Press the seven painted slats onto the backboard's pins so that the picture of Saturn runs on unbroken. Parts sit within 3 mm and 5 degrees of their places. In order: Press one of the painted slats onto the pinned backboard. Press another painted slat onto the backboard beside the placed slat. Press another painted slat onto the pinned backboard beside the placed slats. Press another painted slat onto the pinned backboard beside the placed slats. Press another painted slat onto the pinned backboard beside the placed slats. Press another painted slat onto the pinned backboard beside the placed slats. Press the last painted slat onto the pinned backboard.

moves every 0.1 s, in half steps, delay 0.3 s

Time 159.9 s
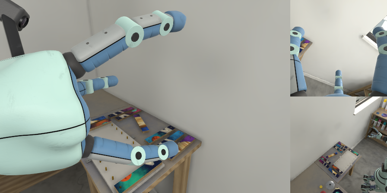C522 R499513294572507569569493428142t500418647i571541647m429541647e384472286

hold
B504501500
B514503500
B528506500
B542509500
B552510501
B557511501
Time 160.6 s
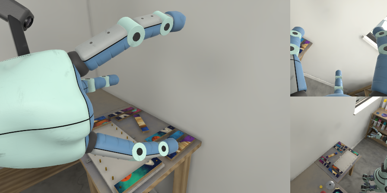C522 R500513298572507569570493429142t500418647i571541647m429541647e386472292

B559512501
B556512500
B549510500
B540508500
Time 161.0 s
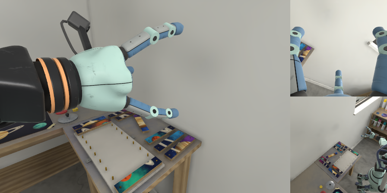C522 R506513324572507569570493429142t500418647i571541647m429541647e391472316

B528506500
B513503500
hold
hold
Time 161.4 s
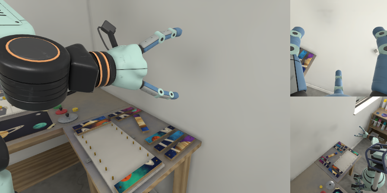C522 R510514342572508569570493429142t500418647i571541647m429541647e395472334

hold
hold
hold
hold
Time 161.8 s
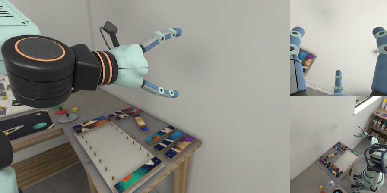C522 R509513342572507569570493429142t500418647i571541647m429541647e395472334

R502508505489498495500t500502500i498499500m502499500
R504520515476496490500t500512500i490494500m510494500
R508536529456492481500i490494500m510494500
R509550540438486472500t500510499i491495499m509495499
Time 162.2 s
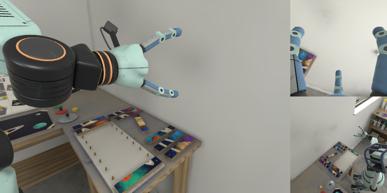C522 R510514342571508569570489429142t500419647i570541647m430541647e395472334

R510562547426480468500t500507499i491495499m509495499
R510566552419474465500t500506500i490495500m510495500
R509568555417468464500t500506500i489494500m511494500
R508568557417464464500t500506500i489494500m511494500
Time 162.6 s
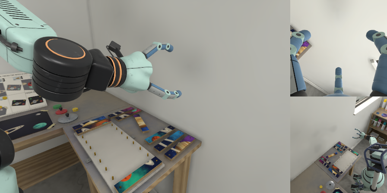C522 R511525351568525569570449450118t500432646i558533647m442533647e396472333

R508568557422460464500t500507500i490494500m510494500
R507570559422454464500t500508500i490494500m510494500
R504570560421450466500t500508500i496497500m504497500
R502568559425448468500t500509500i496497500m504497500
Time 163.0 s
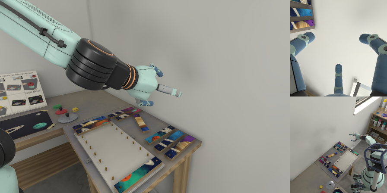C522 R513540363560548564556418509093t500440646i545526646m455526646e399471332

R500568560427444471500t500509500i497498500m504498500
R499572562426440473500t500510500
R497572561429438476500i489494498m510494498
R495576564433436483500i499499500m501499500
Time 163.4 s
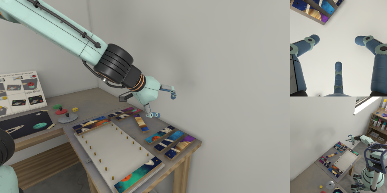C522 R513556375551568553519432571077t500451646i539522647m461522647e406472333

R496584567436436493500t500508499i490495498m509495498
R498594568437438505500t500500501i504502501m496502501
R501600567442446518500t500498501
R504602564448454528500t500496500
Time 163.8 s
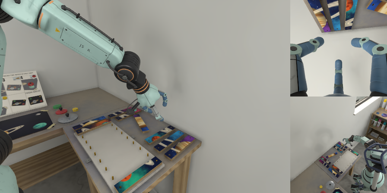C522 R512573389539585535471475592062t500459646i533519646m467519646e418476340

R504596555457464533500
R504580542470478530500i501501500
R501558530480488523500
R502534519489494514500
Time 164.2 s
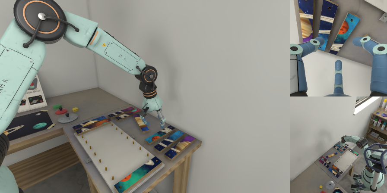C522 R512595402514599509441501581068t500457647i536521647m464521647e439492356

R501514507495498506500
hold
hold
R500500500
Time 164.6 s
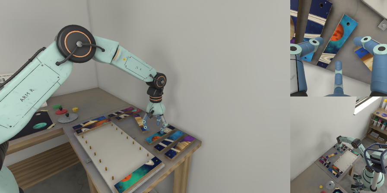C522 R512604407501600498436502577069t500457646i537521647m463521647e447503363

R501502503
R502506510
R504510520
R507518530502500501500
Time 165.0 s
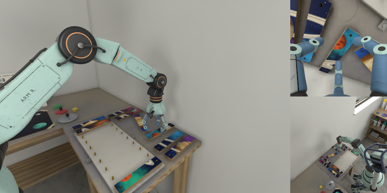C522 R512604407501600499436502577069t500457646i537521647m463521647e447503364

R510526538502502501500
R510522534
R506514523
hold
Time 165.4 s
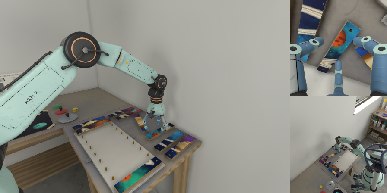C522 R513607413501600499436501577069t500457646i537521647m463521647e450508367

hold
hold
hold
hold
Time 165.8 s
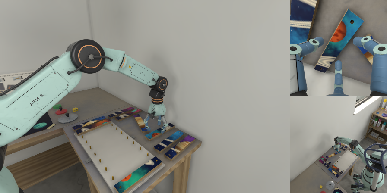C522 R514609416501600499437501577069t500457646i537521647m463521647e451511369

R500502504
R503504508
R504506511
R503508508500502500500
R503506508
R503504508
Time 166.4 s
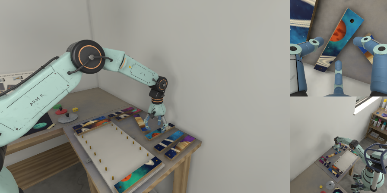C522 R514610417501600499437501577069t500457646i537521647m463521647e451512369

R502508505
R501512503
R500512500
R500510500
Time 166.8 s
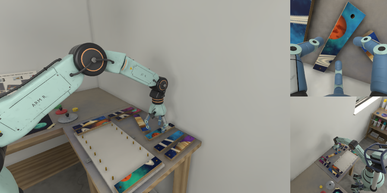C522 R515611419501600499437501578069t500457646i537521647m463521647e452514370

R501512498
R500512500
R500510500
R500506500
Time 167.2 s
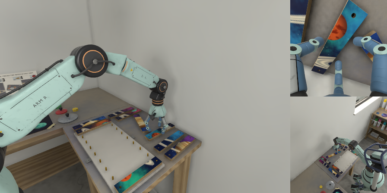C522 R515613419501600499437501578069t500457646i537521647m463521647e453515371

R500506500
R500506500
R500506500
R500506500
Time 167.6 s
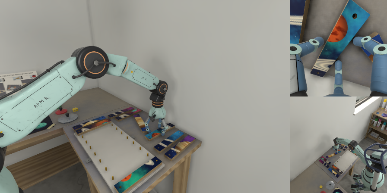C522 R515615419501600499437501578069t500457646i537521647m463521647e453516371

R500500500
hold
hold
hold
hold
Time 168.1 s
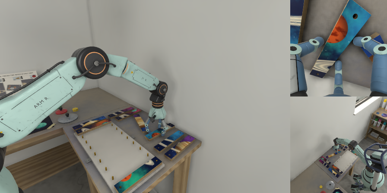C522 R515616419501600499437501578069t500457646i537521647m463521647e453516371

hold
Rt500505500i496498500m505498500
R499500497
Ri496498500
Rt500504500i496497500m504497500
Rt500504500i496497500m504497500
Rt500504500i496497500m504497500
Rt500499500i496498500m505497500
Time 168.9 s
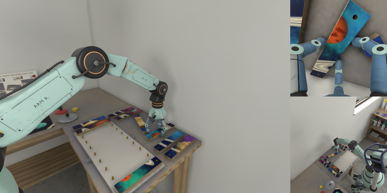C522 R515616418501600499437501578060t500462646i533519647m467519647e453515371

Ri495497500m500500499
Rm499500500
Ri495497500
Ri495497500
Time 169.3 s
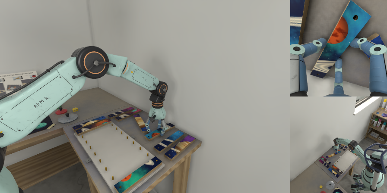C522 R515616419501600499437501578053t500462647i529517647m471517647e453515371

Rt500501500i499499500m501499500
Rt500505499i496497498m506497498
Rt500509498i492494496m510494497
Rt500510497i490493495m511494496
Ri492493497m507495498
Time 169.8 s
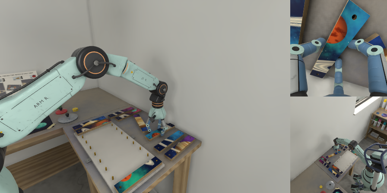C522 R515616419501600499437501578051t500462647i525515647m471516646e453515371

R500498500t500511498i495493498m504494499
R500484500i498492499m501494500
R498466499
R493440488t500510497i499491498m501493498
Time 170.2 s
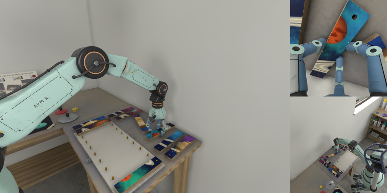C522 R515616419501600499437501578042t500463646i519514645m479515645e453515371

R482426469
R463438440
R445468413499498502500i500492499m499493499
R436488400
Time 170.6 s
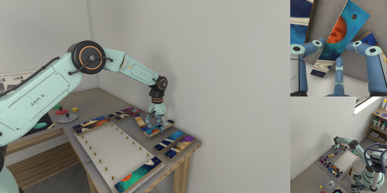C522 R513605415501600500437501578042t500462647i520513645m479514645e449508367

R433496396497498501500
R432500393498498499500
R434500394
R436500395499498502500i501492499m498493500
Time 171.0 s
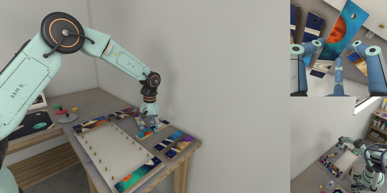C522 R500601395501600499436501577042t500462647i520513645m478513645e438491356

R436502398
R445508413497498501500
R456516430497498501500
R474522458
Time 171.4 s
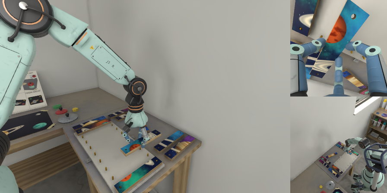C522 R486601372501600500435501576042t500462647i520513645m477513645e427481346

R487522480
R496514494
hold
R500500500
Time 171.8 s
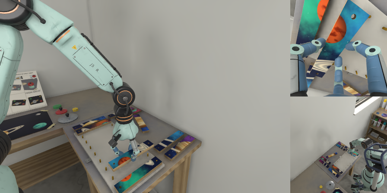C522 R480605362501600499435501576042t500462647i520513645m477513645e424479343

hold
R500500500
R500502491
R499506479
R498506477
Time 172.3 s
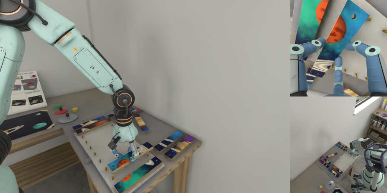C522 R480605362501600499435502576042t500462647i520513645m477513645e424479343

R499506479
hold
hold
R500500500
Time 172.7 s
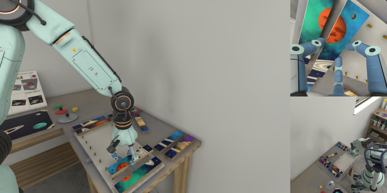C522 R479607357501600499435501576042t500462647i520513645m477513645e424479342

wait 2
R500502500
R500506500
R500510500
R500510500
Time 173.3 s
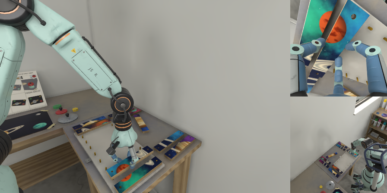C522 R479607357501600499435502576042t500462647i520513645m477513645e425479342

R498510499
R498512499
R500512500
R500510500
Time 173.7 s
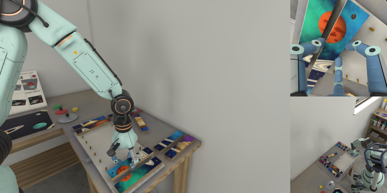C522 R479609357501600499435502576042t500462647i520513645m477513645e426480342

R500510500
R500512500
R500512500
R500512500
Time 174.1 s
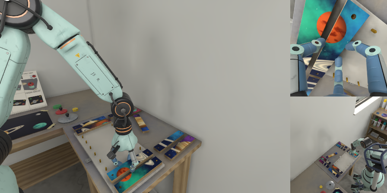C522 R479612357501600499435502576042t500462647i520513645m477513645e428481343

hold
hold
Rt500509498i500496499m500496499
R500504500t500503500i500498500m500498500
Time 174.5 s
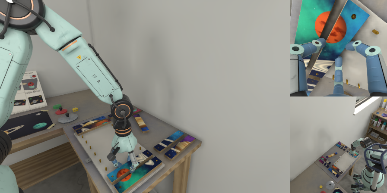C522 R479613357502600498435502576042t500462646i520513645m478513645e429481344

R499502502t500499500i501500500m499500500
R497500501t500497500i503501500m497501500
R497494501t500495500i505502500m495502500
R498484504t500490500i516508501m486507501
R503464504t500489500m488507501
R511448510t500490500
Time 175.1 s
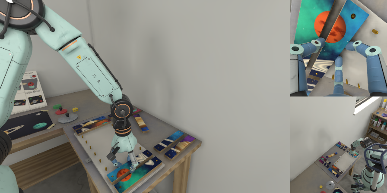C522 R479613357502600498435502576045t500460646i521514645m476514645e428481344

R540454533500498500500t500499500
R572468562t500507500
R590486575499498502500t500508500
R595496580500498500500
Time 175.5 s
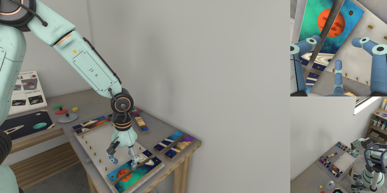C522 R481605359501600499435502576072t500449647i535521646m465520646e425479342

R593500579
R591502578501498498500t500501500
R593502579
R590506575503498499500
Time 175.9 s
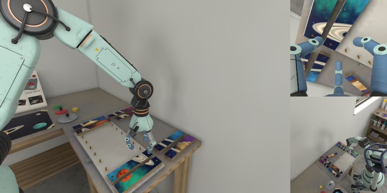C522 R500602376501600498433502574069t500457647i536521646m464521646e438488350

R574520563503498499500
R556534550
R532534527
R511528510
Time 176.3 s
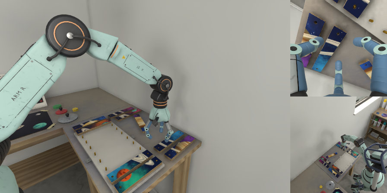C522 R519602392500600498432501574068t500457647i536521646m464521646e452503358

R502516501
hold
hold
hold
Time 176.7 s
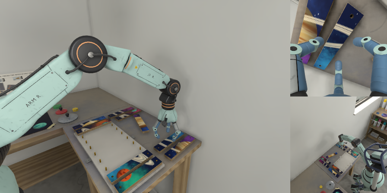C522 R525609398500600499432501573068t500457647i536521646m464521646e456509361

R501514503
R500530504500502500500
R501534503
R500530500
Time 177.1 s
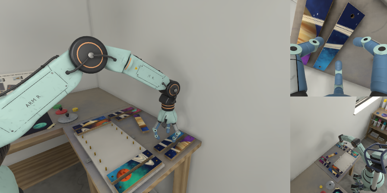C522 R525610398501600499432501573068t500457647i536521646m464521646e456510361

R500516500
hold
hold
Rt500505500i496497500m504498500
